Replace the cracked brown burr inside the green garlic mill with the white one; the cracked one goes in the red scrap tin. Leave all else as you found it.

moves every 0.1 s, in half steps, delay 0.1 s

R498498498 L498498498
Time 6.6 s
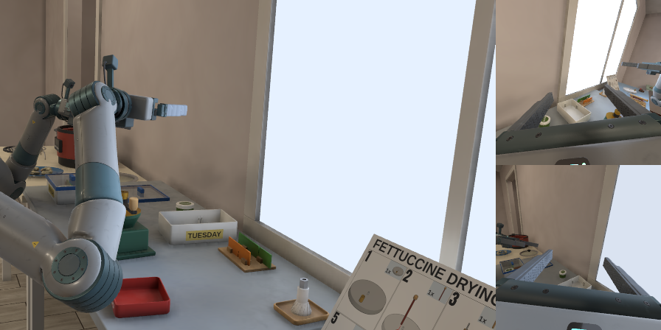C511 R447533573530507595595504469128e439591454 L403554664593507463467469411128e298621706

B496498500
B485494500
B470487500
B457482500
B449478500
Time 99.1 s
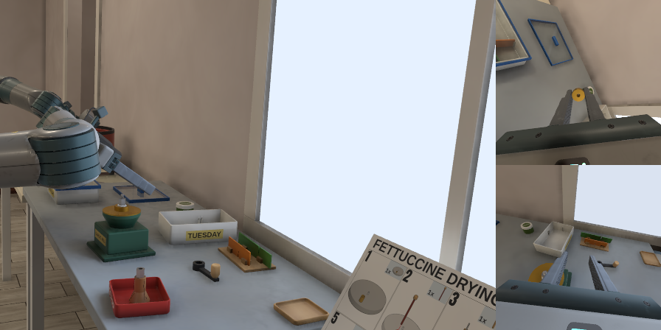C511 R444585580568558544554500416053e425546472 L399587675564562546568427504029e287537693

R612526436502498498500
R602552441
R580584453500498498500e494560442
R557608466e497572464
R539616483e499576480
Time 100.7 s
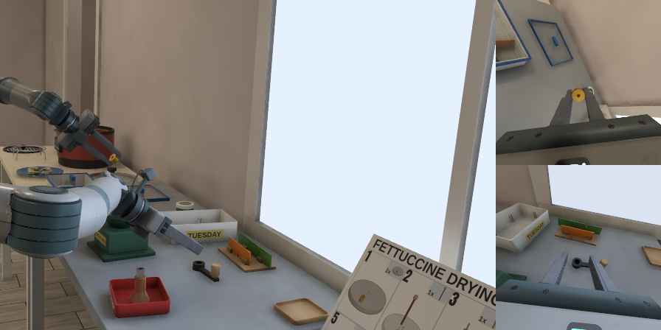C511 R473616568568557546556500417053e423569452 L399586675564562546568427504029e287537693

R518538511
R518538511
R514532510
R512524506
R506512502
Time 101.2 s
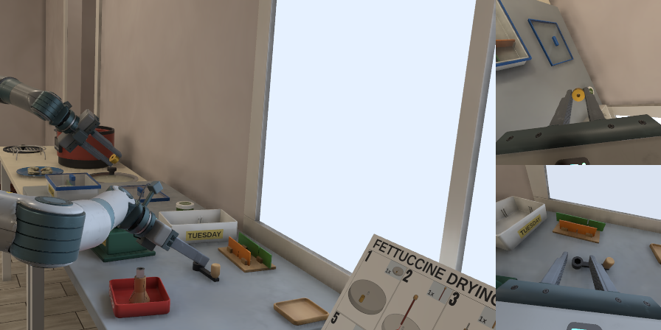C511 R477625571568557546556500417053e424575455 L399587675564562546568427504029e287537693

hold
hold
R498498498500500500460
R500498498500500500460
R500498498500500500467
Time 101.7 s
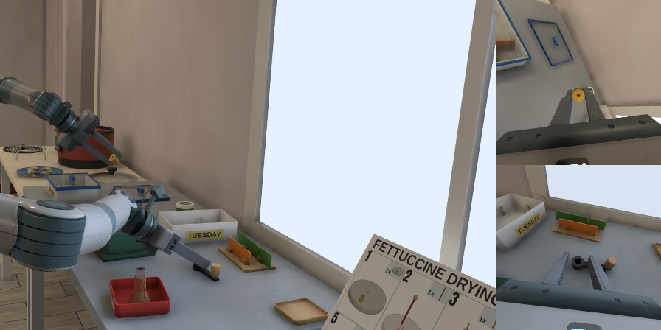C511 R478626571568557546556500417033e424576456 L399587675564562546568427504029e287537693

hold
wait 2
R498486498e502488504
R498470498e502478500
R498442498e504462502
R496420498e504450500
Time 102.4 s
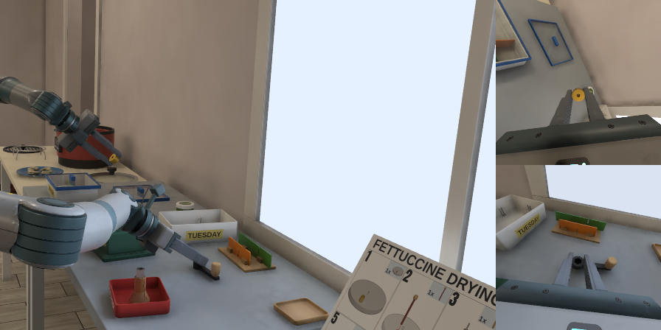C511 R478625571568557546556500417026e424574456 L399587675564562546568427504029e287537693

R492394500e504438502
R488380504500502500500e504428506 Le504496498
R478372507e502424510
R466376513e501426520
R449382520e499426524
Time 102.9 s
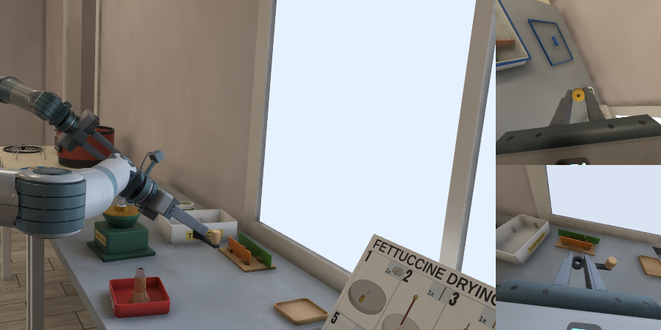C511 R477603572569557546555500417026e424561456 L399587675564562546568427504029e287537693

R431394528500502500500
R411422537
R396444542500504500500
R386472548
R382488550500504500500e501472588
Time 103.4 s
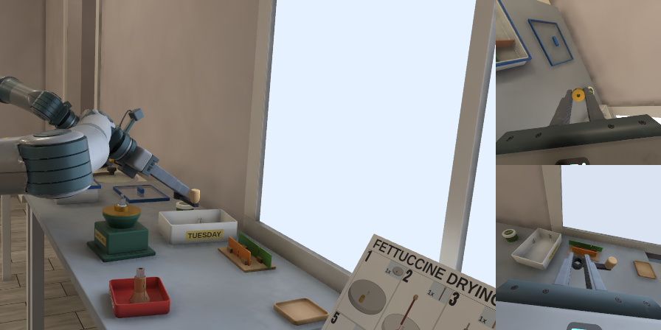C511 R461583579569557545554500416026e424547464 L399587675564562546568427504029e287537693

R380496550
R380498550500504500500
R386504546
R398512543
R423528531
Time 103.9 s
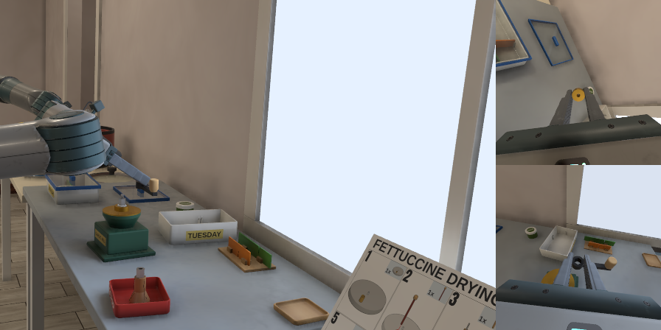C511 R436582590570557543552500414026e424542484 L399587675564562546568427504029e287537693

R449542518
R474544507e499522528
R490534502500500500500e499518516
R496518498
hold
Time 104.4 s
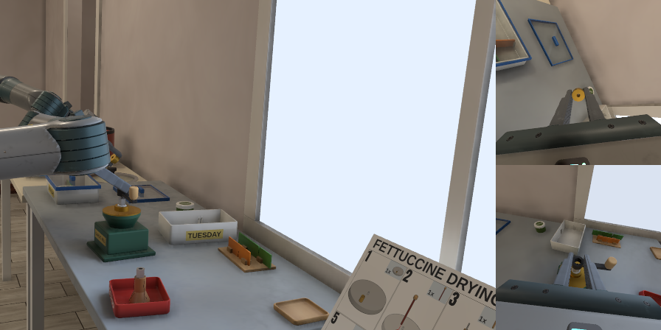C511 R425589595571557542552500414026e423546495 L399587675564562546568427504029e287536693

hold
hold
R500498498
R500502498
R500508498
R498512498
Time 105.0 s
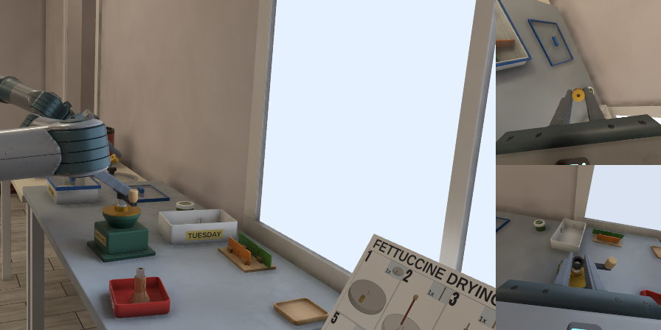C511 R425591595570557542552500414026e423547495 L399587675564562546568427504029e287537693

R498514496
R500498498
hold
R500498498
hold
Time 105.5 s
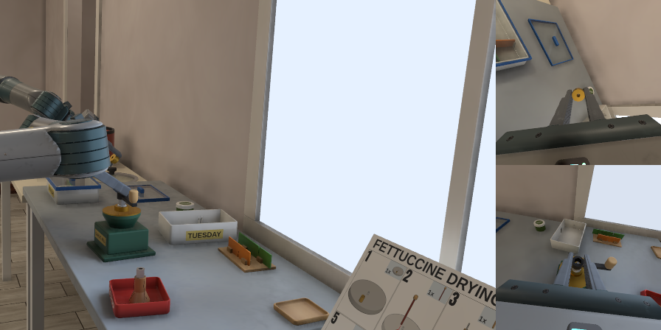C511 R425591595570557542552500414026e423547495 L399587675564562546568427504029e287537693

hold
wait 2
R498500496500496500500
R498502498500490500500
R498504498500486500500
R498504498500486500500
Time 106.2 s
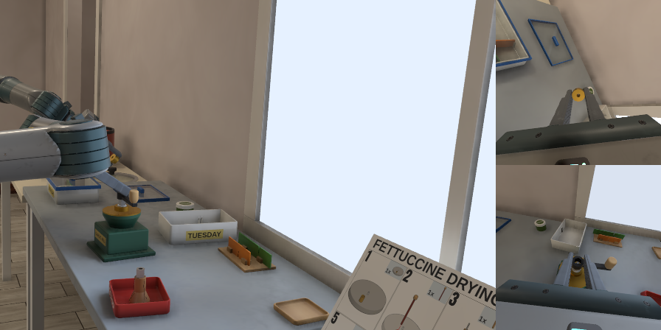C511 R425591595570557544553500415026e424547494 L399587675564562546568427504029e287537693

hold
hold
hold
hold
R500504496498504500500
R500504496498510500500
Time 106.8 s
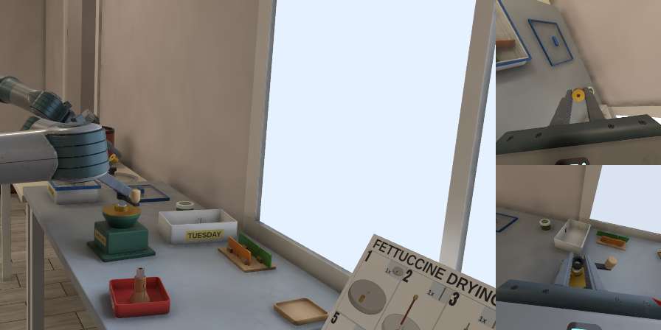C511 R425591595567556548558500419026e424548490 L399587675564562546568427504029e287537693

R500502496498514500500
R500502496500514500500
R500502496500514500500
R500502496500514500500
R498502496500514500500
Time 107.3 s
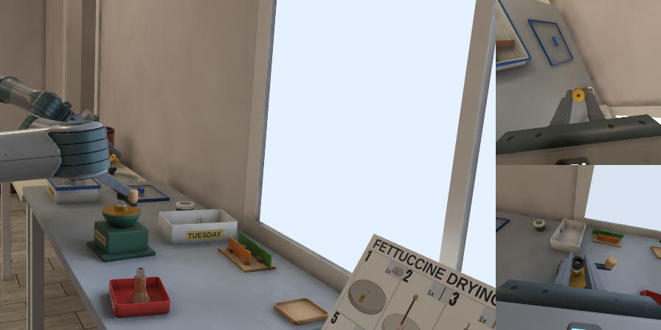C511 R425591595571556542551500414026e424548495 L399587675564562546568427504029e287537693

R500502496500514502500
R500502498500510500500
R500500498
hold
hold
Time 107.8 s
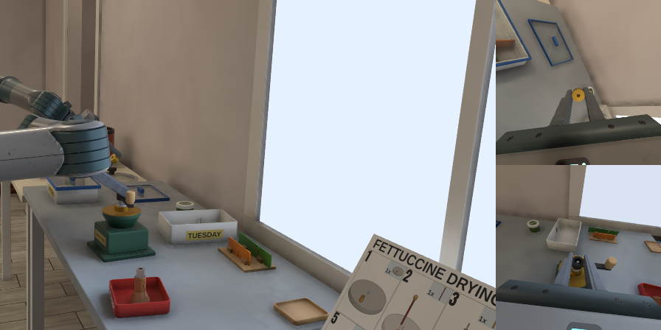C511 R425592594574557536544500410026e423548500 L399587675564562546568427504029e287537693

hold
R500502498
R500504498
R500508498
R500510498
R500512498
R500512498
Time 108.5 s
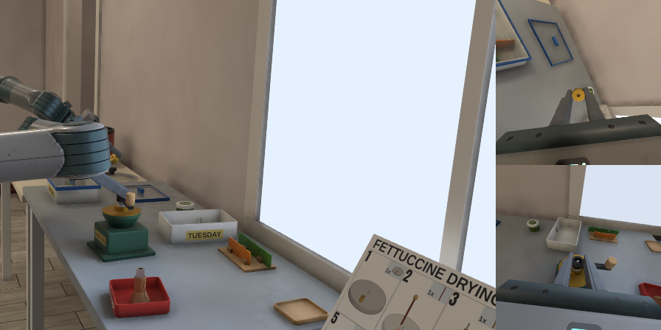C511 R425593594574557536544500410026e423549500 L399587675564562546568427504029e287537693

R500512498
R500510498
R500508498
hold
hold
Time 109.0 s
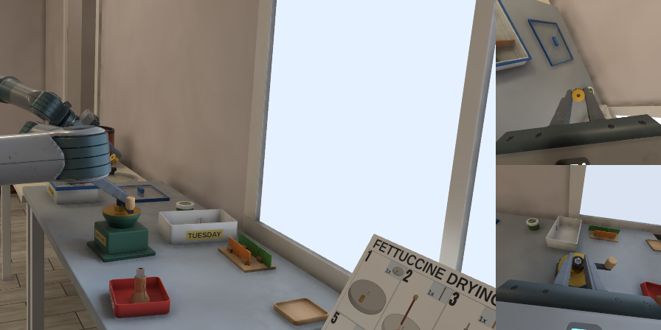C511 R425595594574557536544500410026e423551500 L399586675564562546568427504029e287537693

R500498498
hold
hold
hold
R498498498
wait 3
R498498498500500500524
hold
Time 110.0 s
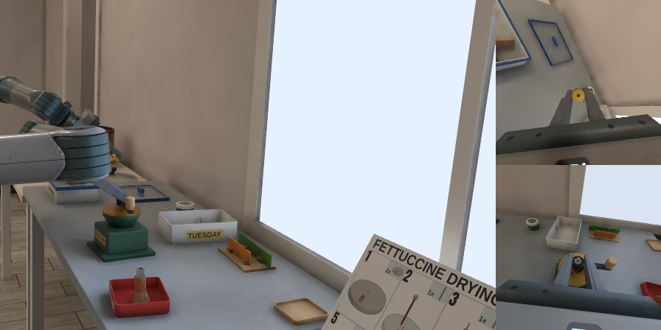C511 R425595594574557536544500410027e423551500 L399587675564562546568427504029e287537693

hold
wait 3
R494488494 L503496484498500502500
R486476492e494464502 L507494468494498508500
R477448481e490430494 L518492437487496516500
R473428465e489420482 L525488409481494521500
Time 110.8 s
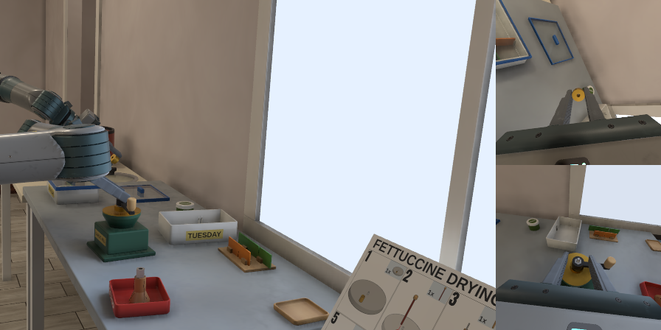C511 R424594594574557536544500410050e423549500 L400587673563564545569428505029e289535692

R496428436500498502500e500440434 L532486383477492527500
R529446411500496502500e510468388 L537484369473490531500
R562470394500494502500e515496348 L539484361473490533500
R578486391500492500500e510514336 L539482359471492533500
R584496391500492500500 L537482361471492531500
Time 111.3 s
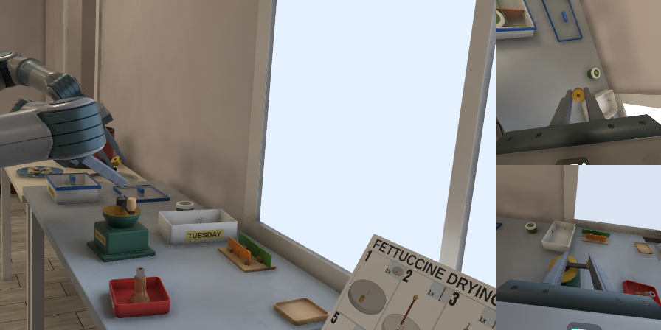C511 R426582581573557538546500411050e423537484 L407584650545582536581446521029e313520681

R584498393500492500500e494546332 L535482363471492531500
R584498393500494500500e484548335 L535482361471490531500
R586498393500494500500e471542343 L537482361471490531500
R586498393500492500500e459534350 L535486365469490533500
R584498395500492500500e451528358 L530490375469492533500
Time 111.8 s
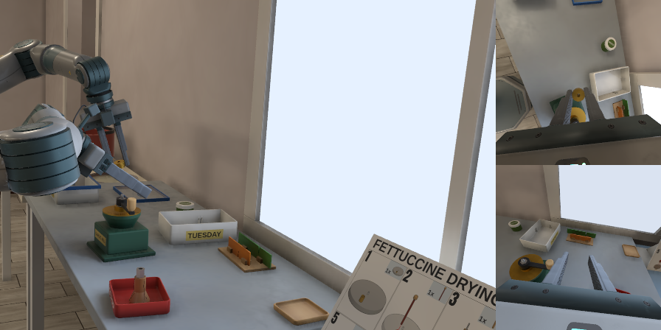C511 R445581557570558542551500414050e421545448 L415581620522596519589473536029e337512663

R579498401500494500500e450526376 L528500389473492529500
R571498410500494500500e452522396 L523512403477494523500
R554498430e462516429 L518536429486496514500
R536498453 L512554452
R517498477500498498500 L507554476
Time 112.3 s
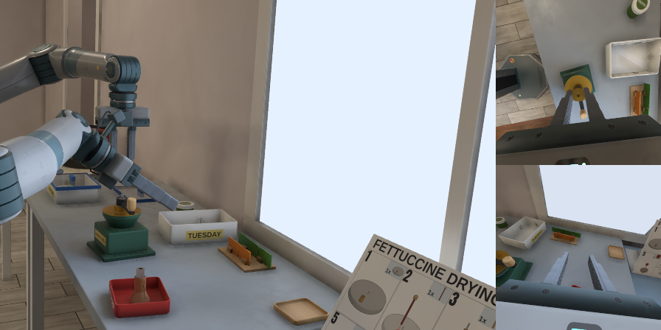C511 R462582536568558545555500417050e410550422 L422582596500600501590500544029e354515648

L500542492
L498522500
hold
hold
hold
